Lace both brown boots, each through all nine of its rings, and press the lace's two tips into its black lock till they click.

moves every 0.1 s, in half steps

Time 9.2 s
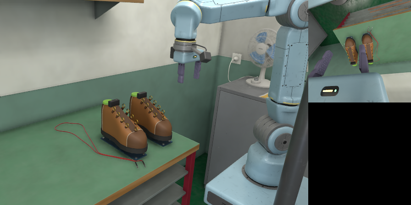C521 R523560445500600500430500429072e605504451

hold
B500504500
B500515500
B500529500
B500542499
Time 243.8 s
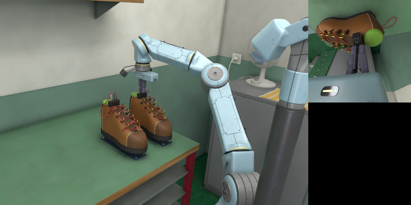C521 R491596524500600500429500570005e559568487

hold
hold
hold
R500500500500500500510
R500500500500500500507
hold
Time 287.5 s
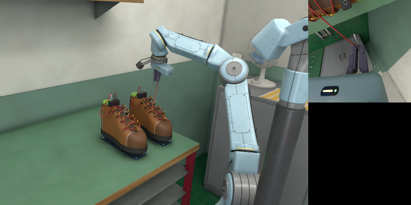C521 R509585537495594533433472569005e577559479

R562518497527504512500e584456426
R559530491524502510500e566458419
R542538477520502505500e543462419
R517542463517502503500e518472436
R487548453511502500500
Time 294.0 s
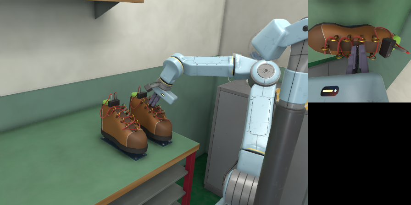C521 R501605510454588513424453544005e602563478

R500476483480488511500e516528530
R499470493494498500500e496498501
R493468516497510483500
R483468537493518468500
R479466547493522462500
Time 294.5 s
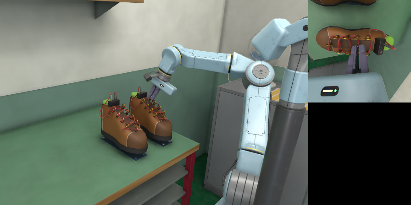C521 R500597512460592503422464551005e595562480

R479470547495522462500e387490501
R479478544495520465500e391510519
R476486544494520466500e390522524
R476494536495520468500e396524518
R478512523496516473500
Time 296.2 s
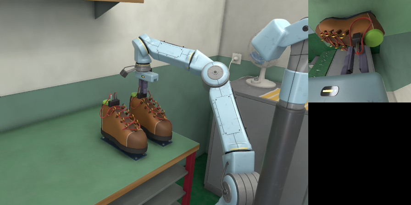C521 R491596523500600500429500570013e559566484

R501500504
R506498511
R511500520
R521500527
R526500525
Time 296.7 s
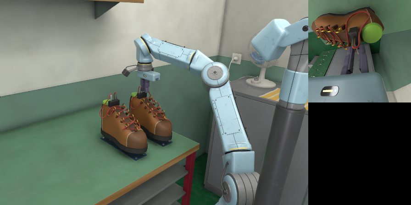C521 R494596527500600500429500570013e560567485

R517500511
R504502499
hold
hold
R500500500499502499487
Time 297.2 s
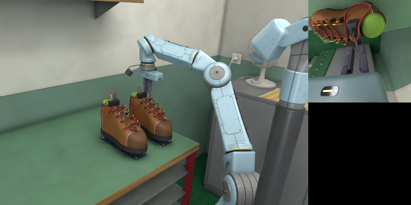C521 R496596529500600500429500570013e562567486

hold
R500500500500500500500
hold
hold
hold
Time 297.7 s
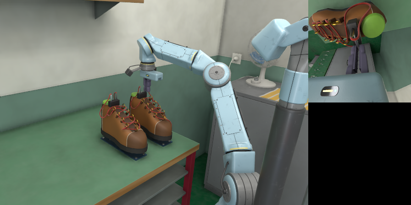C521 R496596528500600500429500570005e562567486

hold
hold
R503486506503498497500
R504472507508490494500
R497458500515468493500
R490450493520446491500
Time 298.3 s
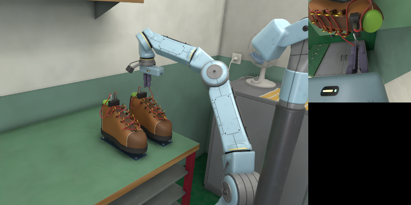C521 R496589529504600509418498557005e559565482

R480452480517428494500
R473454471516414498500
R469456466514412500500
R469456466511412500500
R467456465511408500500
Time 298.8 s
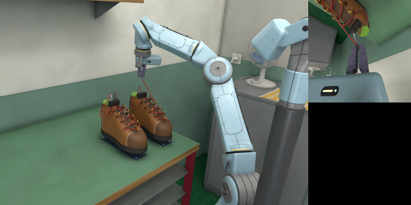C521 R488577521492597521402496479005e558560476

R467456462514406500500
R469466461517406500500
R474482461520408500500
R478506462524410498500
R481526459528410500500
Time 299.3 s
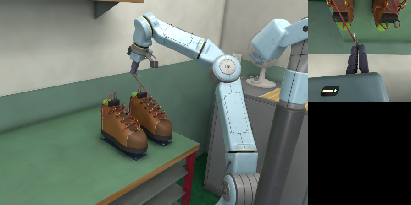C521 R482572511475594524447507415005e564557474

R481536459530412501500
R484536456530412501500e551520536
R484540456530412501500e541530543
R486538461530414501500e533534544
R487538459530416501500e526538545
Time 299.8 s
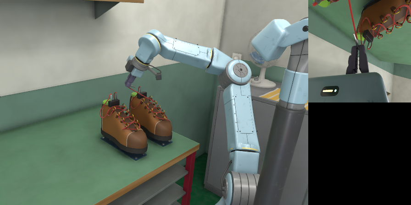C521 R476583499453586519533538413005e577563483

R494538466527424501500e523540545
R513544487518442501500
R530546512509462503500
R544548529501480504500
R547546538499492504500
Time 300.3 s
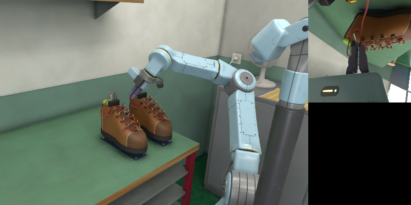C521 R483595500444583509562548439005e587575495

R536534532497498503500
R520522522
R507510513e507514510
hold
hold
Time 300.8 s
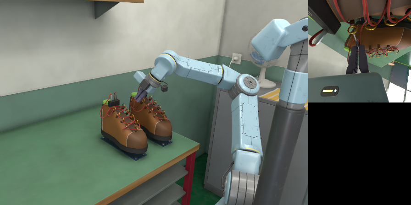C521 R487599504444582508562548439005e593580498

hold
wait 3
R501500501
R504502504503502497500
R506506508506504494500
R504508510513510487500
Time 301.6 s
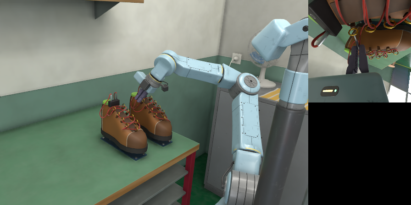C521 R488600505447584512562548438005e593579497

R502510510518514481500
R500508508520514480500
R503508511518514481500
R506506511515512487500
R507504510513508490500
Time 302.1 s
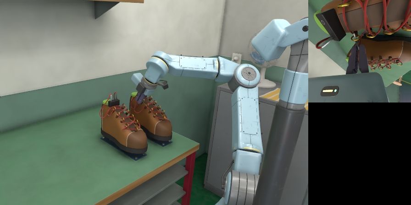C521 R489602508463587531562548438005e588568488

R509504508507506493500
R507502507
R506502508
R504502507
R503500503
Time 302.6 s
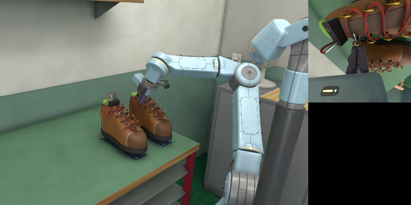C521 R490603510466588534562548438005e588566486

R501500501
hold
hold
R500500500500500500510
R501500499500500500506
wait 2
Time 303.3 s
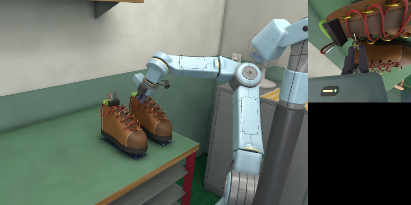C521 R491603510466588534562548438012e588566486

R504492499500500500509
R513478493e511496494
R530480495497496503511
R548502511493492507500
R541522521490492510500
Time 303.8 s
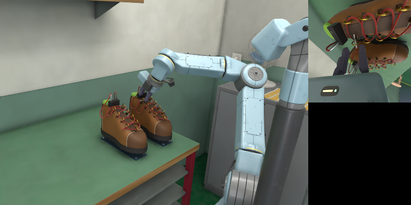C521 R497600510463587531563548439026e595568487

R510534521490494510500
R489532514493496504500
hold
R494498506
R485488513503502500500
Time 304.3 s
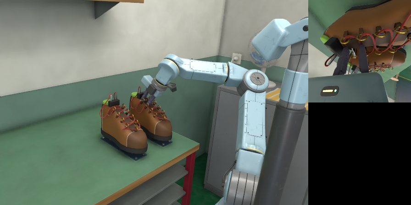C521 R497605514458587525563548438026e598574492

R482486516504502499474
hold
R493496504
hold
hold
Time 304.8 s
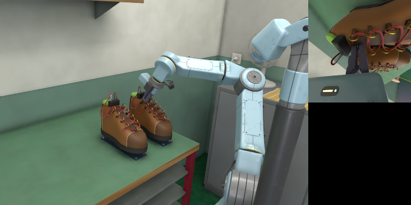C521 R495604516459587527562548439005e595572491

hold
hold
hold
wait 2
R507500501496526501500e497490492
R514500503496550499500
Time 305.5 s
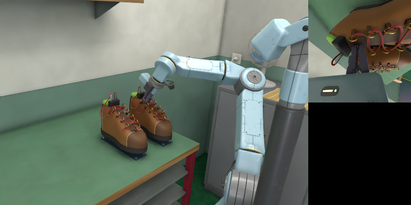C521 R495604516459587528561548437004e595572490

R518496504507546484500
R523492505520532469500
R524488507522524466500
R524482504520518469500e456456445
R518474501511510480500e474474463
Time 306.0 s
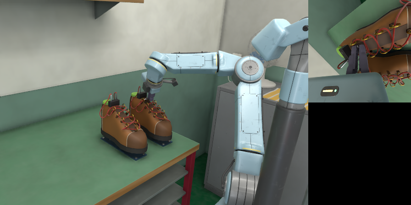C521 R501602517490587548545547424004e585557475

R510468498503510494500
R501464493489536514500
R491464489478566528500
R490472493471580533500
R491482497468582536500e480512520
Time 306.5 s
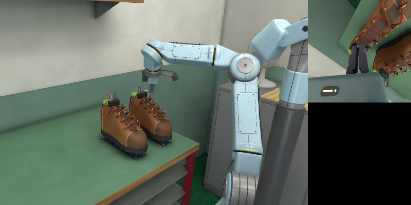C521 R501592515499592538501538408004e579555472

R494490503468580536500e492518528
R492490506468580536500e497518528
R490492507472580531500e497516523
R490494510475584526500e493512518
R487498516482586516500e479508510
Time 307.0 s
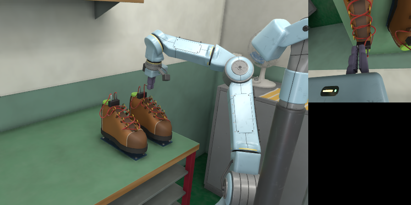C521 R499589517490598515427503432004e577559478

R486500520486588506500
R486502520487588502500
R486502520489592500500
R485502521489592500500
R483504523489592500500
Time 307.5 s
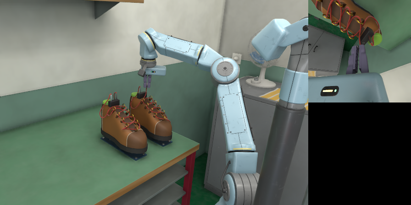C521 R495590522497600508401496512004e565561480

R485506521489590500500
R485508516489584500500
R489518503492558500500
R491528494496532501500
R493524490499514501500
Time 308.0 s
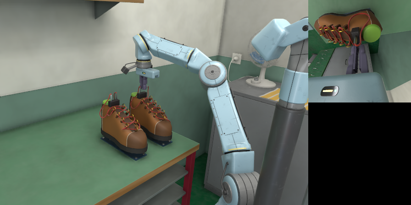C521 R492594525500600500427500569004e558565483

R494518489
R499510493
hold
hold
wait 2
R500500500500500500510
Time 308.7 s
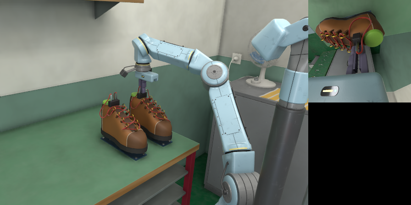C521 R491596523500600500429500570004e559565483

R500500500500500500507
hold
hold
R501500504494500506500
R507500513483500514500
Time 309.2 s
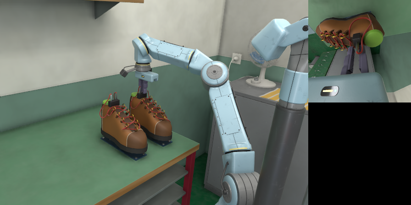C521 R491596523498600498429500570013e559566484

R516500521472502526500
R517498522465500533500
R514500520455500543500
R507502513444500554500
R507502507437502561500
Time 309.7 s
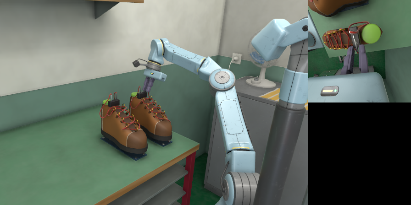C521 R494596528469590468429501570013e572578497

R503500503434502564500
R499498499438500560500
R499498499445500553500
R499498499459500539500e538588535
R500500500482500519500
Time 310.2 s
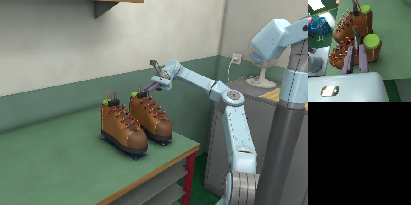C521 R495596529433530432429501570013e588603512

hold
hold
R500500500
hold
hold
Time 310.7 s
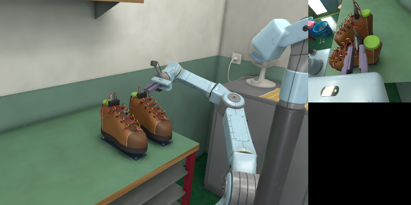C521 R495596529432527432429500570013e588605513

hold
R500502494499500501500
R500502492499500501487
hold
hold
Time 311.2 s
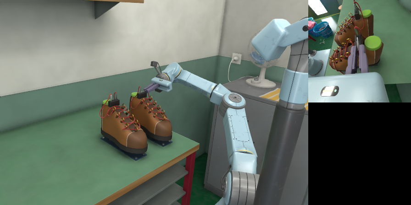C521 R495596528432526431429500570005e589605513

hold
hold
hold
hold
hold
R503490500503500497500
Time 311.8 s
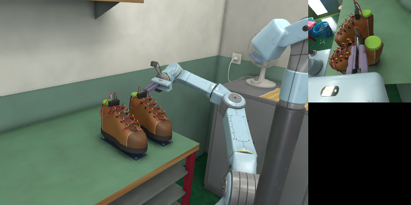C521 R495596528432527431429500570005e589605513

R503478500510502496500
R501470496530504487500
R500466492552508475500
R498462487569510470500
R500460489577512467500
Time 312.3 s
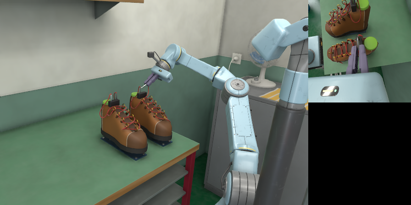C521 R495588526436559450431486571005e587586503

R504450499575514464500
R513434510568516465500
R520416525559518468500
R526402537552518473500
R527404538544518476500
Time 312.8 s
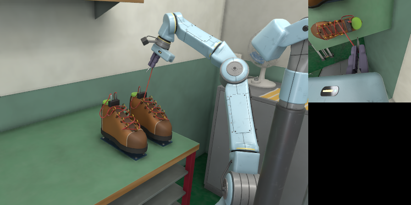C521 R500565531460591510434464566005e575561481

R526410537539518477500
R523430531534516474500
R517466522524514470500
R510518515511512466500
R499574504498508462500
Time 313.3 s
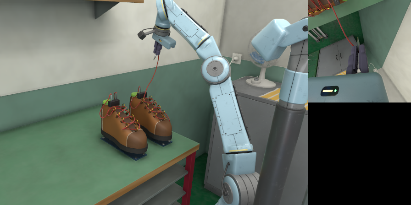C521 R505557537489593534432468566005e557558473

R491606494488504461500
R484606485486504463500
R476584473484502470500e478518517
R464558462486502480500
R460542461490500487500
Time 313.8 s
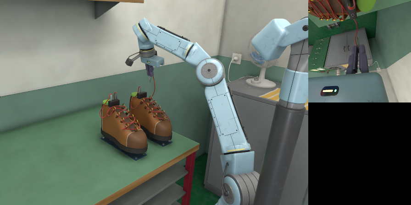C521 R498580530516596522429496570005e553561476

R463534464491500492500
R474526475
R484520485499500499500
R494512494
R497506497
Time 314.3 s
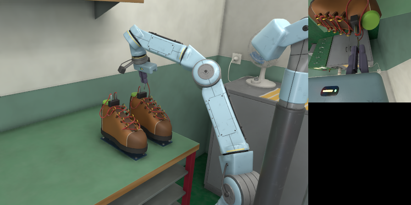C521 R493586525519596519429500570005e550562476

hold
hold
hold
hold
hold
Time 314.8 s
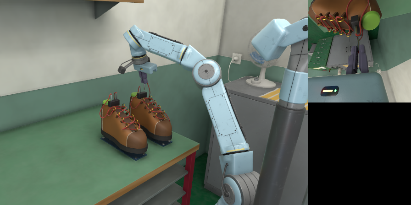C521 R493586525519596519429500570005e550562476

hold
R500502500
R500508503
R500512503
R500512500
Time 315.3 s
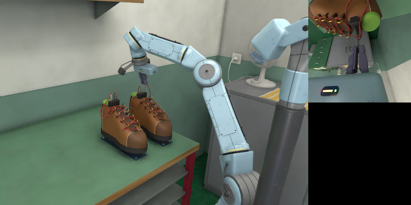C521 R493587525519596519429500570005e550563477

R499510499
R500510500
R501512501
R500512500
R500512500
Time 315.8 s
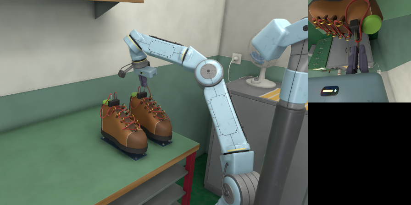C521 R493590525519596519429500570005e552563478

R500514500
R500514500
R500514500
R500512500497500500500
R499500501500500500500
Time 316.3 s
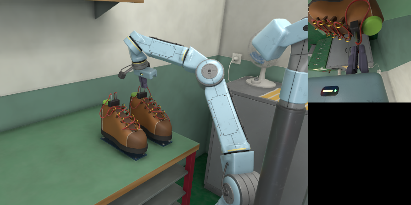C521 R493591525518596519429499570005e553563478

R499500501499500499500
hold
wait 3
R500504500
R499510501499500501500
R499514501
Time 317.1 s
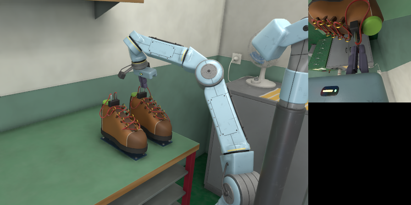C521 R493591525518596519429500570005e552563478

R497520503
R497522503
R497522503
hold
hold
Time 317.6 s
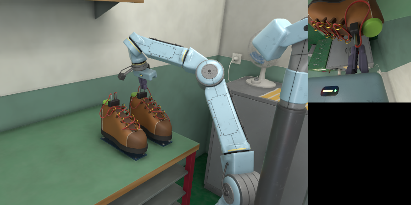C521 R493592525518596519429500570005e553563479

hold
hold
R499508501
R500502500499500499510
R500500500500500500507
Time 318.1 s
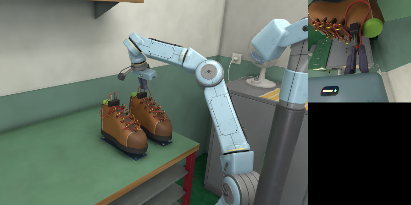C521 R493593525519596519429500570008e553563479

hold
hold
hold
hold
hold
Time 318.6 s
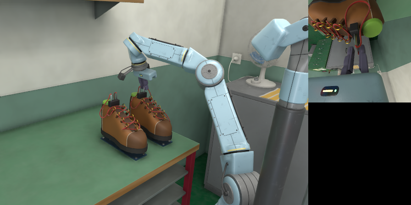C521 R493593525519596519429500570013e553563479

R500482500
R500462500
R507442493
R518432484
R536430466
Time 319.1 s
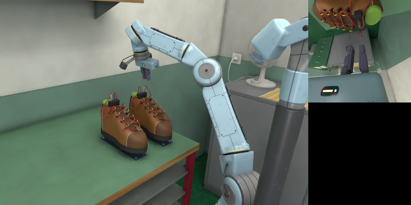C521 R496579523518597519429500570013e550561474

R549438453
R548450454
R535464464499500499532
R520480480
hold
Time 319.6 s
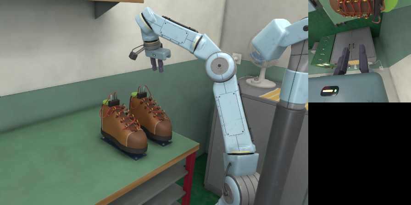C521 R505568513518596519429500570032e558552464

hold
hold
hold
hold
hold
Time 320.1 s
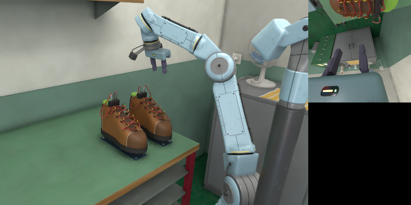C521 R505569514519596518429500570045e558552464

hold
hold
hold
hold
hold
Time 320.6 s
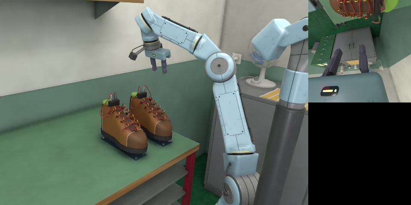C521 R505569514519596518429500570045e558552464

done
